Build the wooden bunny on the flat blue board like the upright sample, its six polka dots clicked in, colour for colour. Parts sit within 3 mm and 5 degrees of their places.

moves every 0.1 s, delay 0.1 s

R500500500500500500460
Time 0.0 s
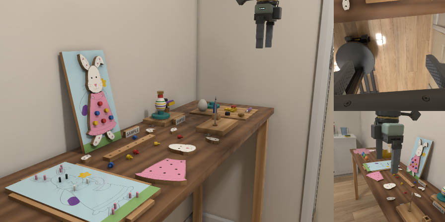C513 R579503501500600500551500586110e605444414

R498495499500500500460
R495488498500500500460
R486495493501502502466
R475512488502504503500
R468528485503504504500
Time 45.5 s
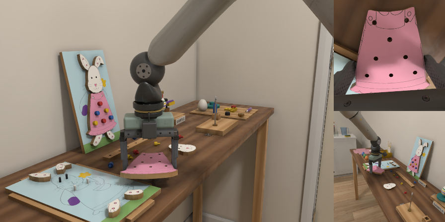C513 R487569412500600500599500516103e555453401

R466495469500460500500e481515501
R466499470500461500500e479518501
R469503473500464500500
R478506480500474501500
R487508488500484501500
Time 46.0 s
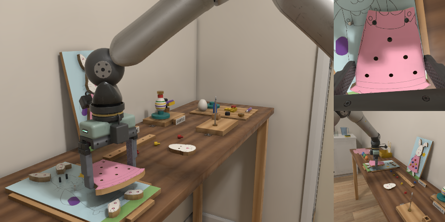C513 R468568396501600500561499579103e544462401

R494506495500492500500
R498502498500498500500
hold
hold
R500502500
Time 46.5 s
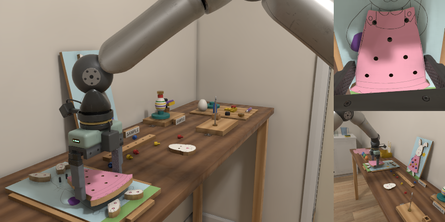C513 R464570393500600500548500588103e541465401

R501503500
R501503500
R500503501
R500504500
R500505500
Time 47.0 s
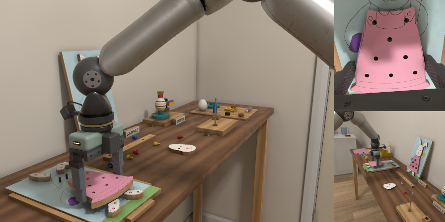C513 R464572393500600500548500587103e541466401

R500506500
R500507500
hold
hold
hold
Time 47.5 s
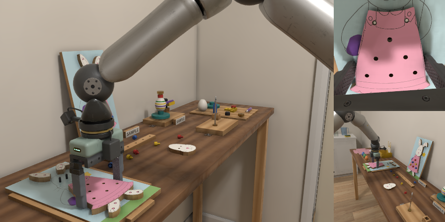C513 R464575393500600500548500588103e540467401

R500500500500500500510
hold
hold
hold
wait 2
R501493501
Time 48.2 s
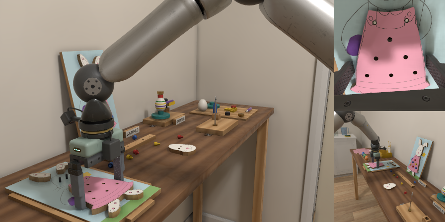C513 R464575393500600500548500587110e540467401

R502486503
R507485510500499501500
R514489520500497500465
R522491532500496500500
R528492540500496500500e527488520
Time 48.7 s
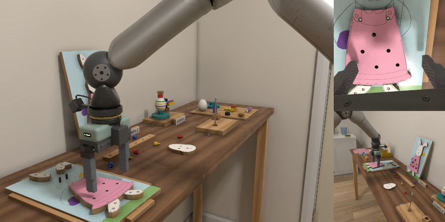C513 R469568399500600500546500589083e545463403

R531493545500495500500
R532495546500494500500
R533495546500495500500
R533496547500495499500
R532498547500495499500
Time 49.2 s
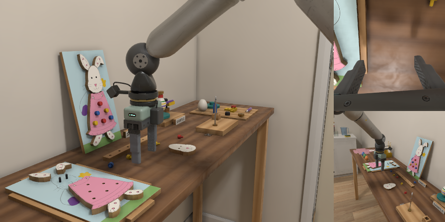C513 R487565424499600500537500593075e560456413

R532499546500495500500
R533499546500494500500e526499519
R533500546500494500500
R531503545500495500500
R528504540500496500500
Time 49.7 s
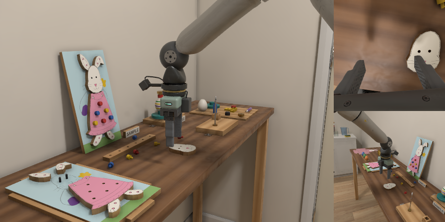C513 R506565450499600500527500596075e575455422

R521506531500497499500
R513507519500498499500
R505505508501499500500
hold
R500500500500500500500
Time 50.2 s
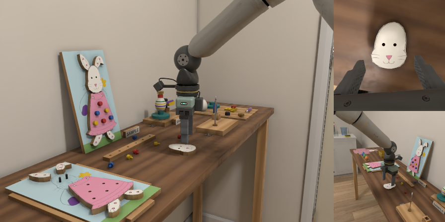C513 R514567462500600500522500597075e580457428

hold
hold
R500508499
R500517499
R500520500
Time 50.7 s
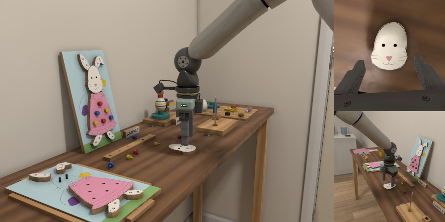C513 R514570462500600500522500597075e580458428

R500518500
R500513500
R500508499
R500504500
hold
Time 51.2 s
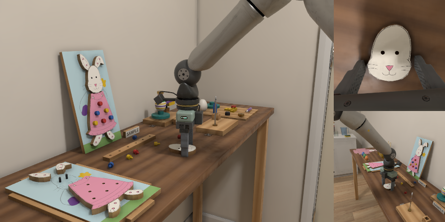C513 R514577462500600500522500598075e577462431

hold
R500500500500500500460
R500500500500500500460
R500500500500500500460
R500500500500500500490
R500500500500500500490
R500500500500500500490
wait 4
R497493498
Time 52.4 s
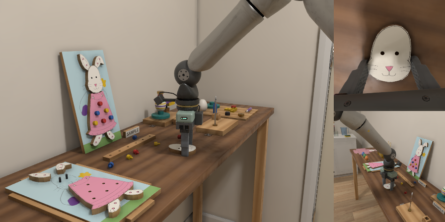C513 R514578462500600500522500598063e577462431

R492487494
R482486485500502500500e494497493
R471489477500503500500e486499492
R463490471500503500500e478501489
R458491467500503500500e474503487
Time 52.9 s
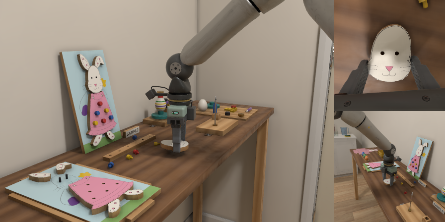C513 R506572456500600500525500597063e574460428

R456493465500503500500e472506487
R456494465500503500500e471508487
R456495465500504500500e470509487
R456496465500504501500
R456497465500504501500
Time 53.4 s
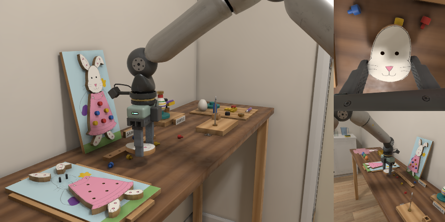C513 R482568437500600500531500595063e558464421

R456498465500504500500
R455499465500504500500
R456500465500503501500
R458502467500503501500
R462504470500503500500
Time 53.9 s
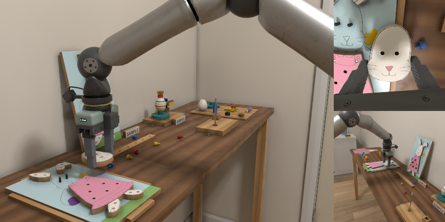C513 R457567417500600500538500593063e540473411

R472506478500503500500
R483507487
R493505494
hold
hold
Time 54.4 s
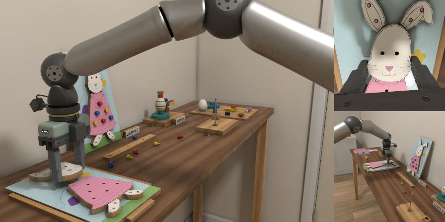C513 R443570407500600500542500591063e529483404

hold
R500502500
R500504501e500504504
R500504501
R500503501
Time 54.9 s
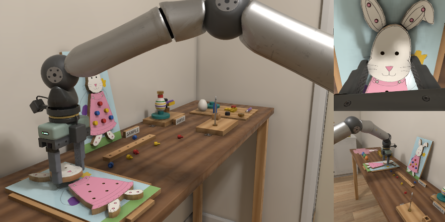C513 R443571407500600500542500591063e529484405

R500503499
R500505500
R500507500
R500507500
R500504500
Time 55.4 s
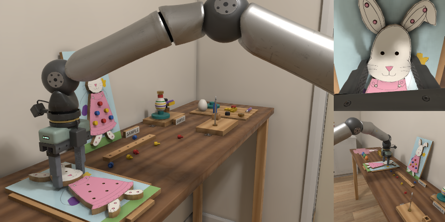C513 R443574407500600500542500591063e529485405

hold
hold
R500501500500500500510
R500501500500500500507
hold
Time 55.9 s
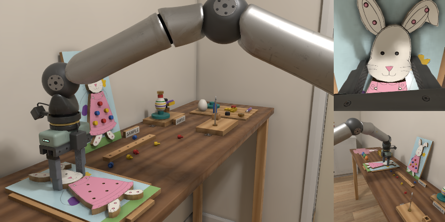C513 R443575407500600500542500591073e528485405

R500500500
hold
hold
R500492500
R501485502500498501500
R505484509501487504500
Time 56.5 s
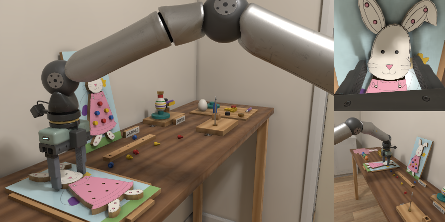C513 R443572407500600500541500591070e529485405

R509488516502474507460
R512491520502466509460
R513494521501463510460
R513496521499461511500e531495538
R513497521497461511500
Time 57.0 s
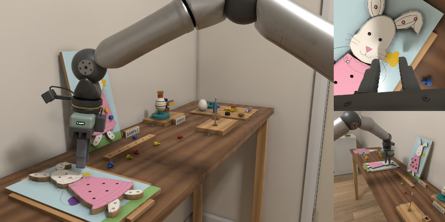C513 R449567417484599498486500599028e540475414

R513498522495461510500
R513499521494461509500
R513501522493461508500
R513501521492461507500
R512503521491461506500
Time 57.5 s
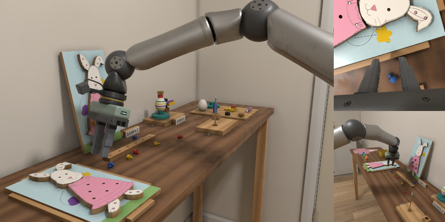C513 R457566429478593471422501562028e556485437

R512505520491462505500
R510507516492470503500
R507507510495480501500
R504505504498489500500
R501502501
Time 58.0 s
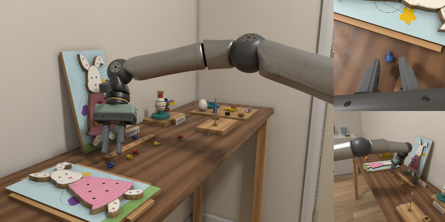C513 R462569437494587450401500512028e553504444

R500500500500500500500
hold
R499502499500500500496
R498509496
R498516494500501500500e501509503
R499515496
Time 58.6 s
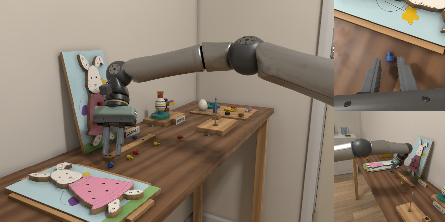C513 R462571436495586450401500510024e551506444

R500511499
R500506499
R500503499
R500501500
R500501500500500500476
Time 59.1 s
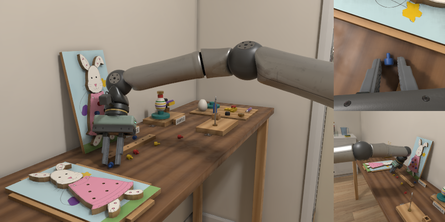C513 R462576435494586450401500511024e552509445

hold
R500500500
hold
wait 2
R501492498502500500500
R502484495506501499500
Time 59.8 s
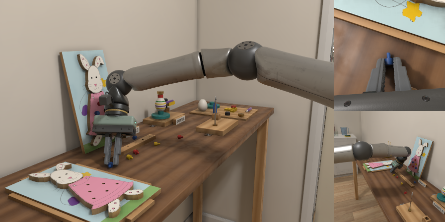C513 R462577435494586450401500511013e552509445

R504479486516504498500
R506480478527507496500
R509482472534509494500
R509485470536510492500e484442446
R509487470537510490500e474459439
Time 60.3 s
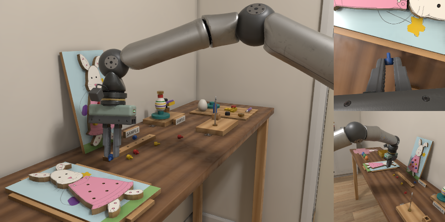C513 R464567426497599486402500521013e553484435

R509489471537511488500e466477436
R508491471537511487500e460494435
R508494470537510486500e457511437
R508497470536510484500e455527441
R508501472533510483500
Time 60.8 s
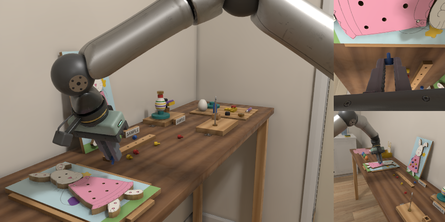C513 R469561410523583552408500540013e534473401

R506507479525508487500e469535455
R504510487515504492500e481525467
R503506494507502496500e491513482
R501503498
hold
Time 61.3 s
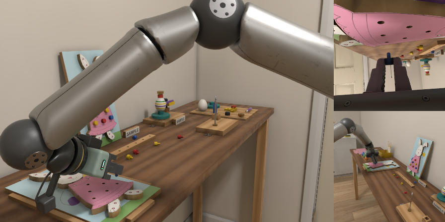C513 R472563400543550575414499551012e520487380

hold
R500505499
R500510500
R500510500
R500508500
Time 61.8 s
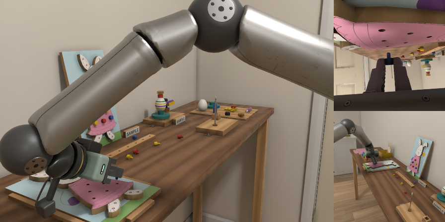C513 R472566400544550575414499551012e519489379

R500507500
R500508500
R500510500
R500512500
R500510500
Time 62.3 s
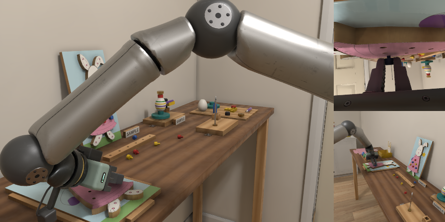C513 R472569400544549575414499551013e518491379

R500508500498500501500
hold
hold
R500505500
R500502500498500500510
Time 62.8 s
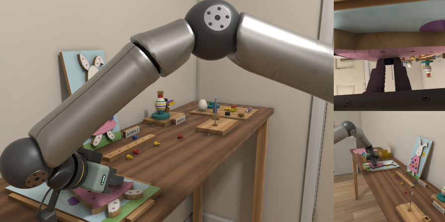C513 R472570400544549575414499551013e518492379

R500501500498500500508
hold
hold
hold
hold
R500493501
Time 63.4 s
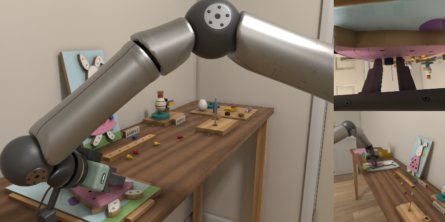C513 R472570400544550574414500551021e518491379

R501486505499501501500
R504486517498505502500
R506491530496510503508
R509495544493516505500
R512497553492520506500e511498542
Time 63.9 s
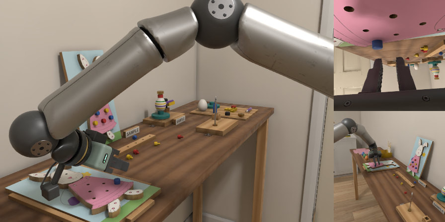C513 R474564409550556567420499560029e521487384

R513499557492522508500e512501544
R512501557492522509500e513504542
R512501558493522509500e514507540
R513502558494522509500e514510539
R513504557495522510500
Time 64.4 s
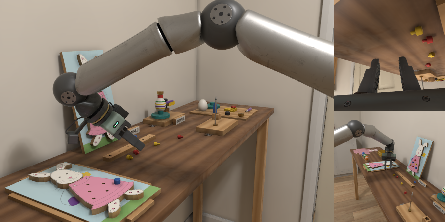C513 R481564441561572533453500588029e528488407

R512505557496522511500
R512506556497521511500
R512508552498520510500
R509509538499515508500
R505509524500509505500
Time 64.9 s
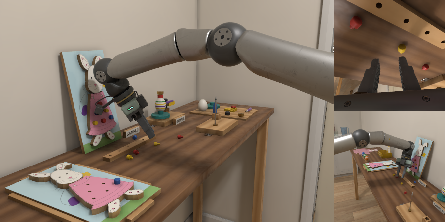C513 R488567471553585504491501600029e535499426

R502505511501504502500
hold
R499500499500500500500
hold
hold
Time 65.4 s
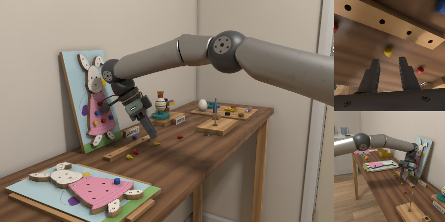C513 R489569476550587501497500600029e536503429

R500509499500500500496
R499517499
R499516500
R500510500
R500506500
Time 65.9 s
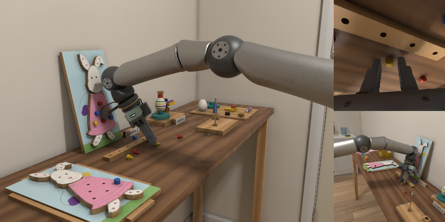C513 R489575475550586501497500600025e536506430

R500503500
hold
hold
R500499500500500500476
hold
R500500500
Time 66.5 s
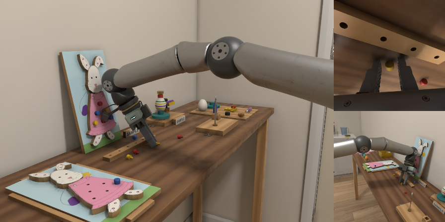C513 R489576475550587501497500600016e536506430

hold
hold
hold
R499493496500499502500
R497485491500497504500
R494482479499494509500e519457499
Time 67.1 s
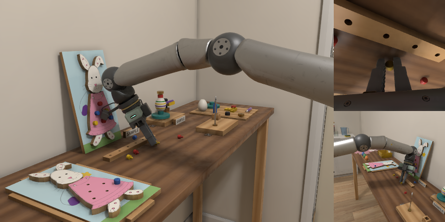C513 R488574474548588502496500600012e536504430

R490485466498491515500e529445499
R488484455497487521500
R485485446495484526500
R484487442492482527500
R484488441489481527500
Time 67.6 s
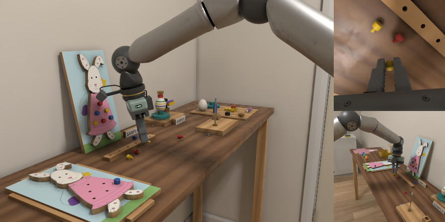C513 R482565451512599504472499596012e552475427

R484491441487482527500e538480509
R484492441486482526500e535494517
R483493442484481525500
R483494442481481524500
R483495442479481523500
